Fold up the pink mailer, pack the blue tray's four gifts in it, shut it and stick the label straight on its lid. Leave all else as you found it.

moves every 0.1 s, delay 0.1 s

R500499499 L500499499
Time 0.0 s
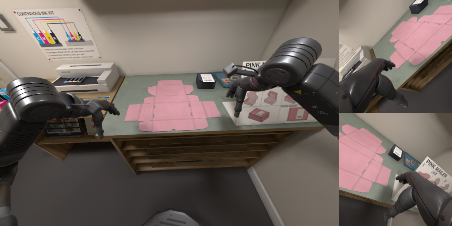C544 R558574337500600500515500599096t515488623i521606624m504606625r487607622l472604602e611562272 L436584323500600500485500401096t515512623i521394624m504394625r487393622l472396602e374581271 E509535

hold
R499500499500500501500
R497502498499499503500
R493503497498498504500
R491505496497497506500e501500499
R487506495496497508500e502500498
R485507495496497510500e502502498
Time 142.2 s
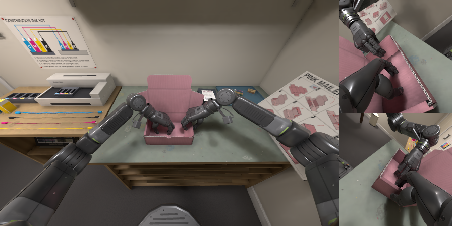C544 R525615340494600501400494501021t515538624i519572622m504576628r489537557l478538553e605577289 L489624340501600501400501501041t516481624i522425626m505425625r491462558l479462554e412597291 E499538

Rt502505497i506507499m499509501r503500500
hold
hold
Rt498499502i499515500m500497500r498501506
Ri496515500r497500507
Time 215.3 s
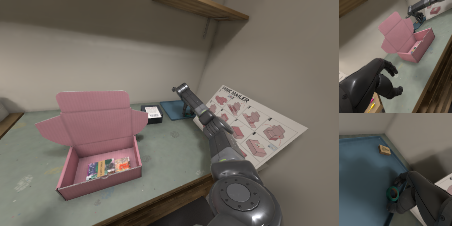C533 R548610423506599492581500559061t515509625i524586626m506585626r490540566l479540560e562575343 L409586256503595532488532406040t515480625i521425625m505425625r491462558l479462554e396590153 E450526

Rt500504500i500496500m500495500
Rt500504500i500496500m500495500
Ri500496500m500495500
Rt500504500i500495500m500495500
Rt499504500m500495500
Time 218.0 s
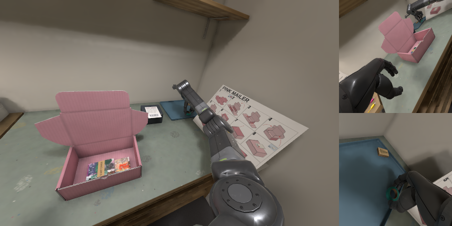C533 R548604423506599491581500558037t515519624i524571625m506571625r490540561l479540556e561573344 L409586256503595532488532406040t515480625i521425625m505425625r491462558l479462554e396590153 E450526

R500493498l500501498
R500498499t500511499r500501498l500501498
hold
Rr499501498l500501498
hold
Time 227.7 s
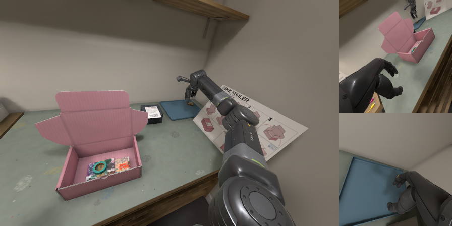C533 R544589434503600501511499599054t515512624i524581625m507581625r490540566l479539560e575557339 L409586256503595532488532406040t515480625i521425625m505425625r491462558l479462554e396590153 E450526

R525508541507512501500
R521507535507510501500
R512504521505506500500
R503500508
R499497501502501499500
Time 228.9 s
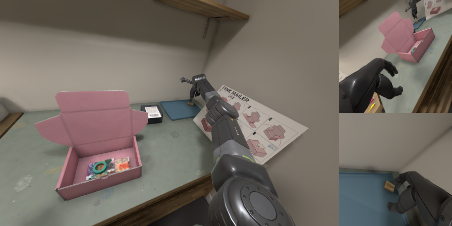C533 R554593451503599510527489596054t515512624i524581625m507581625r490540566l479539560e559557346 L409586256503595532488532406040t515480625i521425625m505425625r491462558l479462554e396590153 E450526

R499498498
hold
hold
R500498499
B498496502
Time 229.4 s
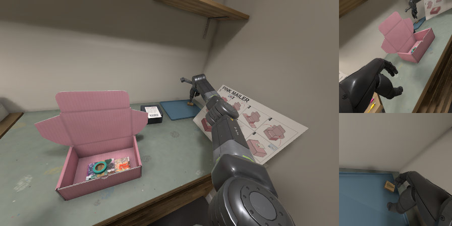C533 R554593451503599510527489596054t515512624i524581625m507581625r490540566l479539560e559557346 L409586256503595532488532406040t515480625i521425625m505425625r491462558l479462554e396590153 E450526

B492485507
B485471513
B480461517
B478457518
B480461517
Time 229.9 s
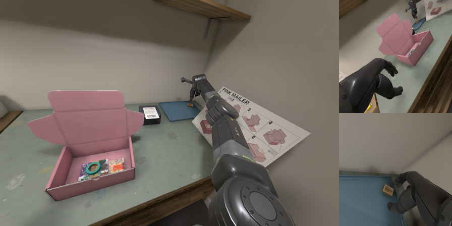C533 R555592452503599510527489596054t515512624i524581625m507581625r490540566l479539560e560557346 L410586256504595532488532406040t515480625i521425625m505425625r491462558l479462554e397590153 E450526

B485471513
B492485507
hold
hold
hold
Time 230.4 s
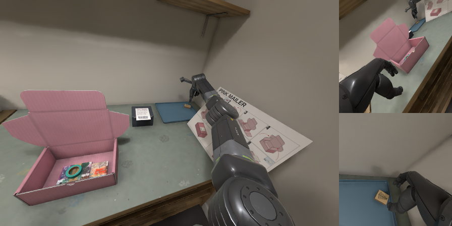C533 R553593451503599510527489596054t515512624i524581625m507581625r490540566l479539560e558557345 L408585255503595532488532406040t515480625i521425625m505425625r491462558l479462554e395590152 E450526

hold
hold
hold
hold
hold
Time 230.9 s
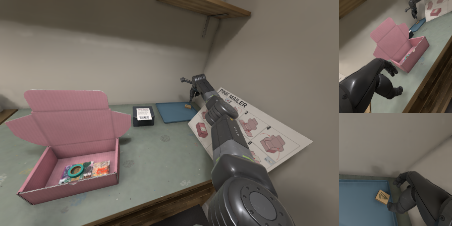C533 R554593451503599510527490596054t515512624i524581625m507581625r490540566l479539560e559557345 L409585256503595532488532406040t515480625i521425625m505425625r491462558l479462554e396590153 E450526

hold
hold
R497517502498500501500
R494534504497499501500
R495536503497500500500
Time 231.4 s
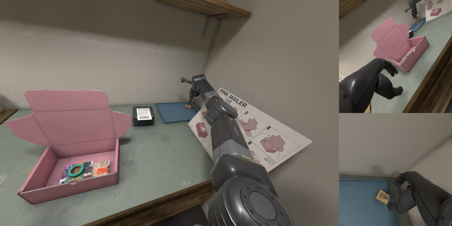C533 R554595452502600509527490596054t515512624i524581625m507581625r490540566l479539560e557558346 L409585256503595532488532406040t515480625i521425625m505425625r491462558l479462554e396590153 E450526

R498524501499500500500
R500516499
R501515498
R500509498
R500503498
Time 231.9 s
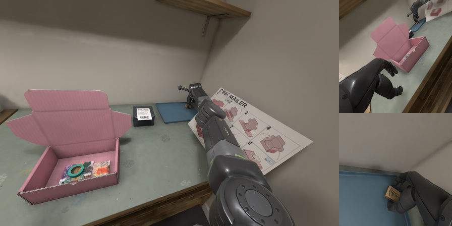C533 R552609453502600507527493596054t515512624i524581625m507581625r490540566l479539560e549562347 L409585256503595532488532406040t515480625i521425625m505425625r491462558l479462554e396590153 E450526

hold
Rt501499500
hold
Rt500504500i500495500m500495500
Rt500505500
Ri500495500m500495500
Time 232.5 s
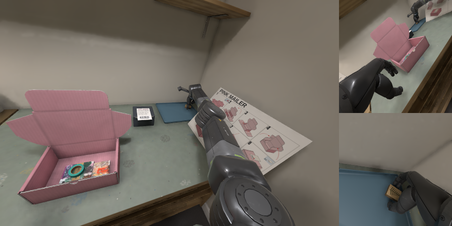C533 R552610453502600506527494596051t515514624i524580625m507580625r490540566l479539560e549562348 L409586256504595532488532406040t515480625i521425625m505425625r491462558l479462554e396590153 E450526

Ri500495500m500495500
Ri500495500m500495500
Rt501505500i500495500m500495500
Ri500495500m500495500
Rt501505500i500495500m500495500
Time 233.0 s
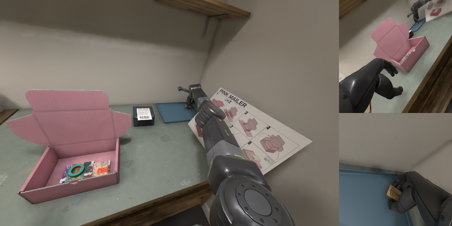C533 R552610453502600506527494596041t514516624i524572625m507572625r490540566l479539560e549562348 L409586256504595532488532406040t515480625i521425625m505425625r491462558l479462554e396590153 E450526

Rt501505500i500495500m500495500
Rt501505500i500495500m500495500
Rt500506500i500495500m500495500
Rt500504500i500499500m500499500
Rt501510499i499497499m500498499r500500499l500500499
Rt501515497i499495498m499495497r500500497l501500497
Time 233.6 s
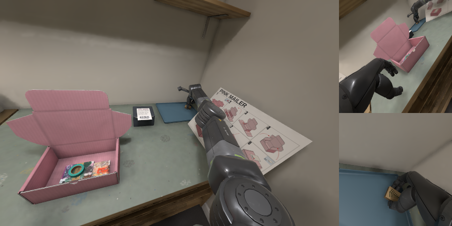C533 R552610453502600506527494596033t515517625i524566626m507566626r490540566l479539560e549562348 L409586256504595532488532406040t515480625i521425625m505425625r491462558l479462554e396590153 E450526

R501498500t502517497i499494498
R501492500t502517497i499493498m499493498r500500497
R500482500i499492498r500500497l501500498
R500470499t501516497l500500498
R500469498r500500497l500500498
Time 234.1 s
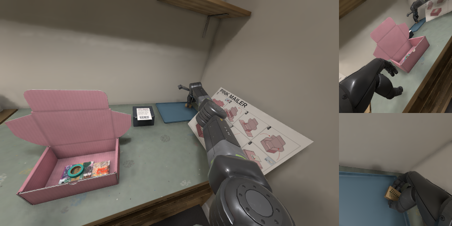C533 R552606453502600506527493596031t515519624i524566625m506565625r490540562l479539556e550561347 L409585256503595532488532406040t515480625i521425625m505425625r491462558l479462554e396590153 E450526

R500481498r500500497l500500498
hold
Rr500501498l500501498
hold
hold
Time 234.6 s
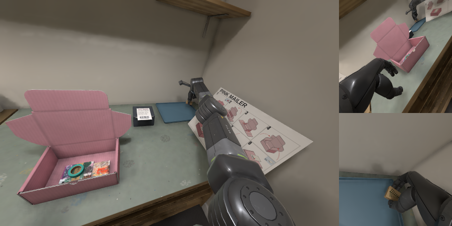C533 R552600453502600507527493596031t515519624i524566625m506565625r490541558l479540553e549557348 L409585256503595532488532406040t515480625i521425625m505425625r491462558l479462554e396590153 E450526

Rr499501499l500501498
R501498497
R502498497
Rr500501499
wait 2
R485489490498496500500
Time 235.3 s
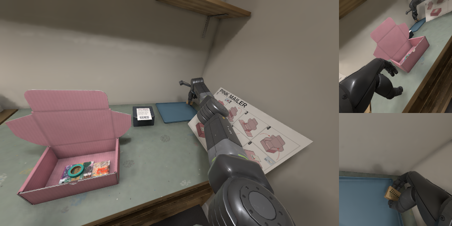C533 R553600453502600507527493596031t515519624i524566625m506565625r490542556l478541551e550558347 L409585256503595532488532406040t515480625i521425625m505425625r491462558l479462554e396590153 E450526

R469481482496491499500
R461476476495489498500
R457475475495488498500
R454474474494487499500e500491500
R453474474493486499500
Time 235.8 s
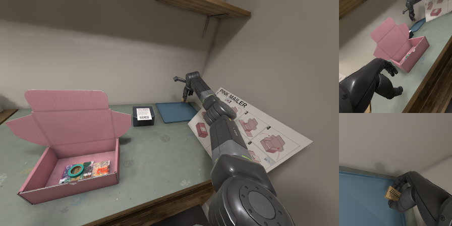C533 R538592445504600501513498599031t515519624i524565625m506565625r490542556l478541551e558558346 L409585256503595532488532406040t515480625i521425625m505425625r491462558l479462554e396590153 E450526

R454474473493486499500t500516497m500492497r500501499
R453473473494487499500
R455474473494487498500
R455475471494486498500
R463480464493486498500
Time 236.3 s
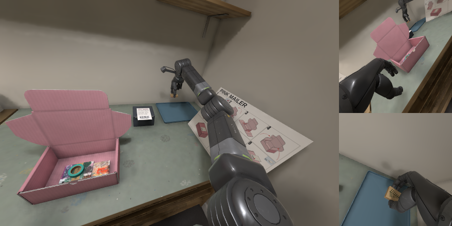C533 R514579431507599491489509599031t514519624i524565625m506565625r490543556l478541551e552553347 L409585256503595532488532406040t515480625i521425625m505425625r491462558l479462554e396590153 E450526

R474487454493486498500e509498498
R484494447493487499500e522502496
R490498444493487499500
R491500443493487499500
R491500442493487498500
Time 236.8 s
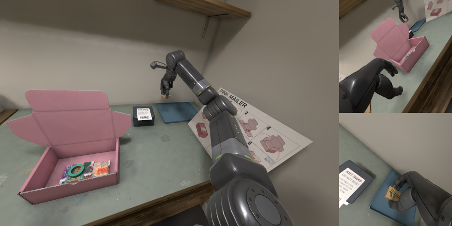C533 R501573407514598483466521592031t514519624i524565625m506565625r490543556l478541551e557553346 L409586256503595532488532406040t515480625i521425625m505425625r491462558l479462554e396590153 E450526

R491500443493487498500
R491500442493487498500
R491499442493487499500
R492500442493487499500
R492500442493488498500e506498498
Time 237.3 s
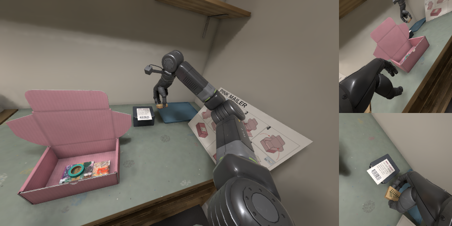C533 R497574378522595477446531578031t514519624i524565625m506565625r490543556l478541551e564555344 L409586256504595532488532406040t515480625i521425625m505425625r491462558l479462554e396590153 E450526

R491500442493487498500
R491500442493487498500
R490500442493487499500
R491500442493488499500
R491500441493487498500
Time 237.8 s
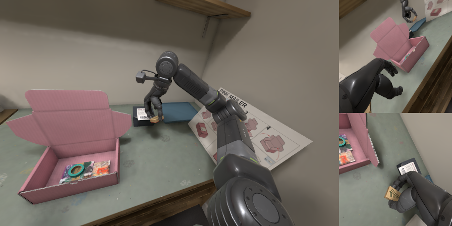C533 R492574348531591474431541560031t514519624i524565625m506565625r490543556l478541551e565554344 L409586256504595532488532406040t515480625i521425625m505425625r491462558l479462554e396590153 E450526

R491500442493487498500
R489500441493487498500
R484501449496490501500t502516497e476497506
R476503460500493505500e475495505
R467505473504497510500
